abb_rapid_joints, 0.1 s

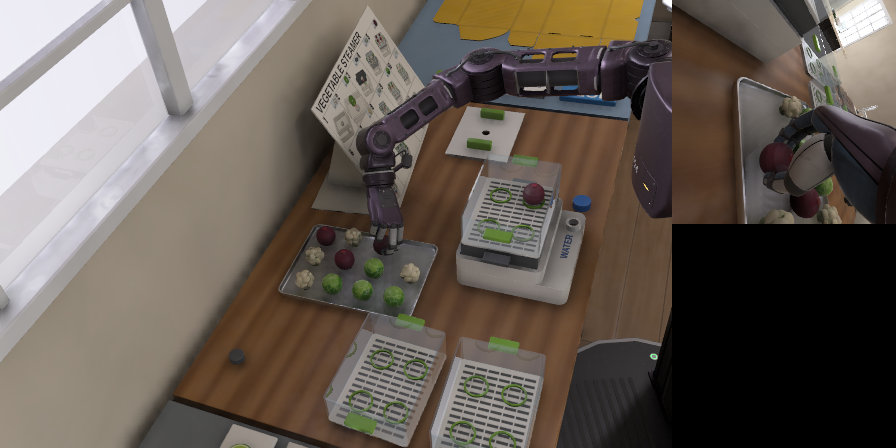R joints 82 28 -92 63 123 -60 -95, 583 -47 32, 29 12 -95, -38 92 0, 31, tips 12 15 104, 21 59 105, 5 60 105, -8 34 50, -18 33 45. Torso joints 630. Base. Camera 539 998 1057, 9 -73 -67, -99 -1 -13
MoveAbsJ [81.7,27.6,-92.2,63.3,123.2,-60.4,-95.2], vmax, fine, tool0;
g_MoveTo 31.4;
Set_thumb [12.3,15.3,104.3];
Set_index [20.8,58.8,105.4];
Set_middle [5.0,59.8,104.7];
Set_ring [-8.2,33.9,50.1];
Set_little [-17.6,33.1,45.4];
Set_torso [629.6];
Set_base [0.0,0.0,0.0];

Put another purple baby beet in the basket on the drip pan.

MoveAbsJ [86.6,30.9,-94.1,72.0,123.5,-59.3,-88.8], vmax, fine, tool0;
g_MoveTo 16.7;
Set_thumb [13.3,27.3,102.3];
Set_index [19.8,51.8,103.7];
Set_middle [4.9,56.7,103.8];
Set_ring [-8.2,33.9,48.8];
Set_little [-17.5,33.0,44.0];
Set_torso [627.2];
